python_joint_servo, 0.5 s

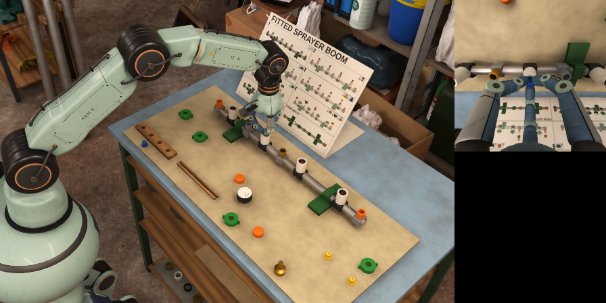R joints 16 42 64 2 66 -77, 594 -172 100, 0 0 -100, 50 87 0, 9, tips 0 -12 146, 11 6 146, -11 6 146. Torso joints 280. Base. Camera -196 -929 1104, 46 54 -71, 76 -65 0
arm.servo_j([0.279, 0.742, 1.122, 0.038, 1.148, -1.338])
arm.gripper.move(0.009)
arm.move_thumb(0.000, -0.012, 0.146)
arm.move_index(0.011, 0.006, 0.146)
arm.move_middle(-0.011, 0.006, 0.146)
torso.move(0.280)
base.move(0.000, 0.000, 0.000)

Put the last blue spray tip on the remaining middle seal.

arm.servo_j([0.280, 0.741, 1.123, 0.040, 1.148, -1.340])
arm.gripper.move(0.034)
arm.move_thumb(0.000, -0.024, 0.146)
arm.move_index(0.021, 0.012, 0.146)
arm.move_middle(-0.022, 0.013, 0.146)
